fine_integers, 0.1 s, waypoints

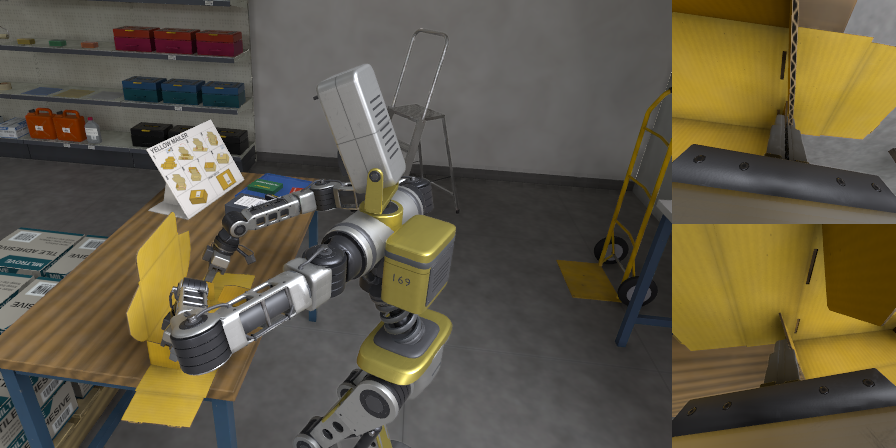R 530 122 855, 27 40 -88, -69 71 11, 0. L 380 370 852, 30 11 -95, -35 94 0, 2. Base. Camera -433 944 1723, 47 -74 -48, -84 -54 3
53041,12186,85470,-9829,25175,3889,0,37993,36981,85174,-5079,27719,843,175,0,0,0

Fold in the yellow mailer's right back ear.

50216,16204,85293,-9362,25461,3606,108,37994,36966,84181,-5037,27982,700,0,4,1,-1
